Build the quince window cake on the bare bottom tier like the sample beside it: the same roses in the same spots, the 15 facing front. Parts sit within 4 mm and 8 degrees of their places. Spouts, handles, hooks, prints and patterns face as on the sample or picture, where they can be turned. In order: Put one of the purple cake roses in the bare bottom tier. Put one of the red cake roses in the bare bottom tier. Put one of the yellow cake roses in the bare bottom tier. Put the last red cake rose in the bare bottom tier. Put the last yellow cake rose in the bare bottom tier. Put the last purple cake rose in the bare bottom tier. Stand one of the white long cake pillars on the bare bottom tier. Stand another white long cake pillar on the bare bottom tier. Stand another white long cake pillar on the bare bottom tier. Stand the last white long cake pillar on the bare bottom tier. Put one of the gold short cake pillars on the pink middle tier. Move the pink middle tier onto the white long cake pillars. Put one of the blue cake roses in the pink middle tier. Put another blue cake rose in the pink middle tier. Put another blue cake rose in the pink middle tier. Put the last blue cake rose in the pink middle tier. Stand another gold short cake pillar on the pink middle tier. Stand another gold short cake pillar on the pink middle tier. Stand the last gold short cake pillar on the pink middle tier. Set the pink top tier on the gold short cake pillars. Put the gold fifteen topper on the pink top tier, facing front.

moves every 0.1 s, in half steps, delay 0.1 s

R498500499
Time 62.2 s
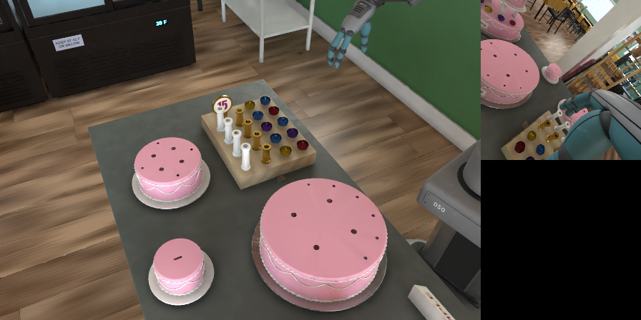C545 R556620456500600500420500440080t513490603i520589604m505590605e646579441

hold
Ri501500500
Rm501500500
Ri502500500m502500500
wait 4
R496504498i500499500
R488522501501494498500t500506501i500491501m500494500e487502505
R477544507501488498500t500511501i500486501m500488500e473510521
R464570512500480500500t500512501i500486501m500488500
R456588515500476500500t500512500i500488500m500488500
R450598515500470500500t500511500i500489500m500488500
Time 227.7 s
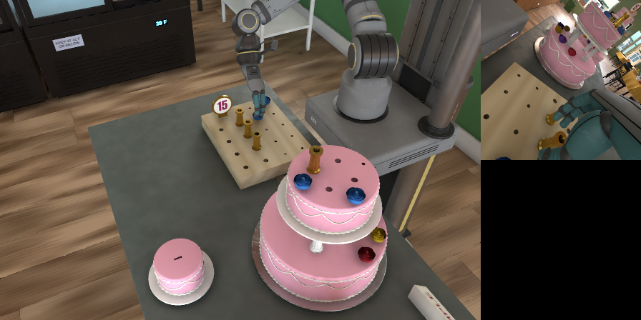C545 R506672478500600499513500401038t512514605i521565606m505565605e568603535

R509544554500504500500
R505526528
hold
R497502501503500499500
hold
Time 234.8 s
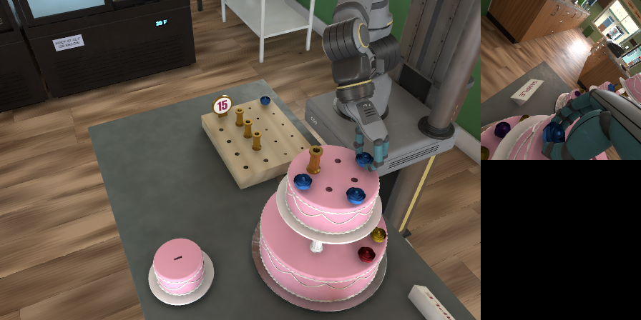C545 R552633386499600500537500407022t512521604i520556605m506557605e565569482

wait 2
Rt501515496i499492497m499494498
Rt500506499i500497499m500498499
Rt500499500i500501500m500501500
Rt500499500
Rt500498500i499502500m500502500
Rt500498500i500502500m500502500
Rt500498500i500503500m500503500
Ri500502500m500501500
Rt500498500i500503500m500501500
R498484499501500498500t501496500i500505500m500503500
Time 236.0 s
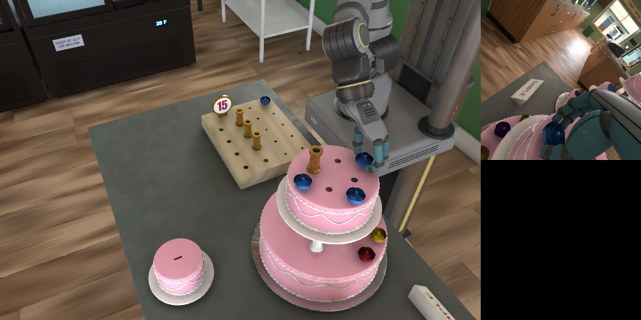C545 R552633386499600500537500407031t512517604i520561606m506561605e565569482

R497468503
R492462518m500503500
R484468541500504500500
R474482574500506500500
R465494598500508500500
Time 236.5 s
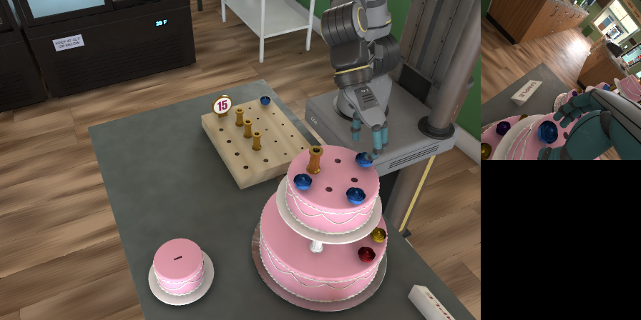C545 R550626393500600500535500406038t513514604i520565606m506565605e563571490

R460506614501510498500
R459512617502512501500
R458518619503514499500e518548602
R458524619502514501500
R458528619503514499500
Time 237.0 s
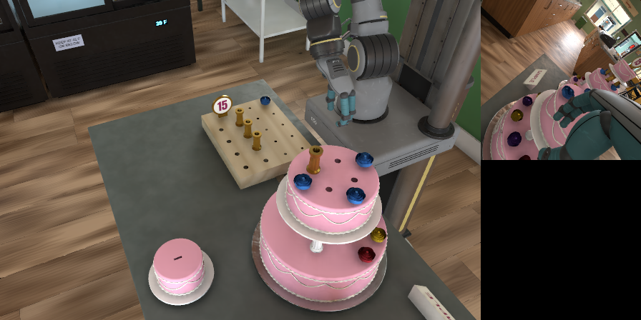C545 R541629419500600500526500403038t513514604i520565606m506565605e565581514

R459532617502514501500
R460536616503514499500
R460538616500516500500
R460540614501516498500e559552546
R460544614503516499500e556548536
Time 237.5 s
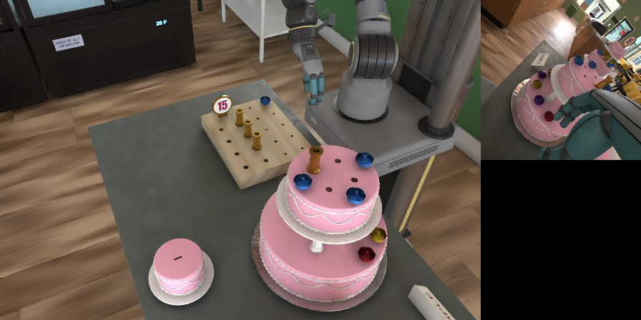C545 R532637446500600499514499401038t513514604i520565606m506565605e578593529

R459548611503516499500
R459550611502516501500
R460554609502516501500
R462556610502514501500
R461560607503514499500
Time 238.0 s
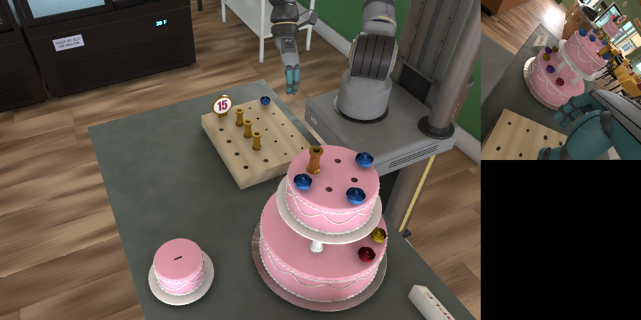C545 R524649471500600500501500400038t513514604i520565606m506565605e589602533

R462562606503514499500e517522510
R463568602503514499500e506524511
R465574598502514501500
R466580592502512501500
R470582583502510501500e484518511
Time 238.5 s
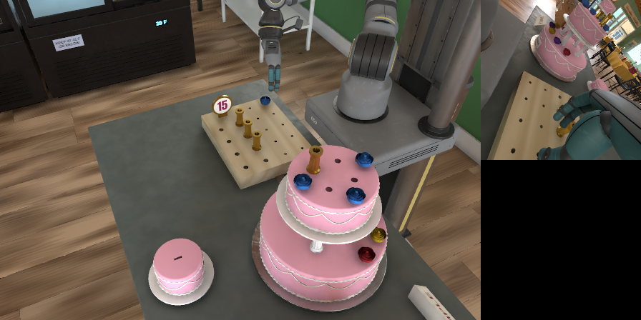C545 R516665494500600500491500400038t513514604i520565606m506565605e591608536

R477578562503508499500e480504506
R486566542503506499500e483500503
R491542520
R497520507
hold
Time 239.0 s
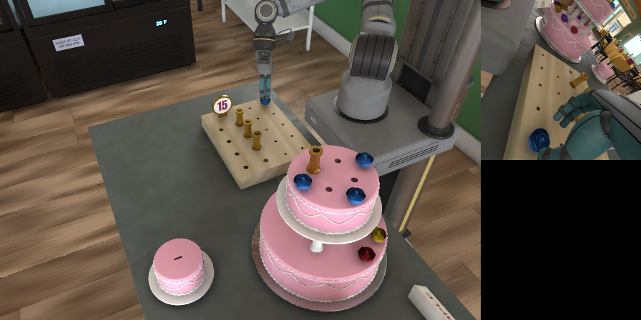C545 R513678504500600500487500401038t513514604i520565606m506565605e588609537

hold
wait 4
R497500497500502500500
hold
hold
hold
